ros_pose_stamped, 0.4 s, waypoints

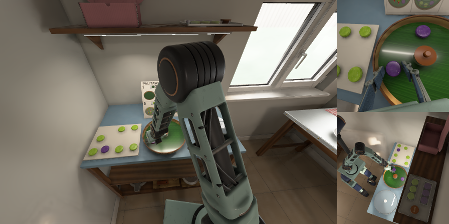R 436 298 29, 37 27 -89, 57 -82 -1, 60. Camera 3 144 673, 74 8 -66, 11 -99 0
pose: {position: {x: 0.4361, y: 0.2981, z: 0.0292}, orientation: {x: -0.927, y: -0.291, z: -0.225, w: 0.074}}
gripper: {position: 0.0601}

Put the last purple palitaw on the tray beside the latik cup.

pose: {position: {x: 0.4311, y: 0.3117, z: 0.0686}, orientation: {x: -0.923, y: -0.303, z: -0.223, w: 0.077}}
gripper: {position: 0.0633}
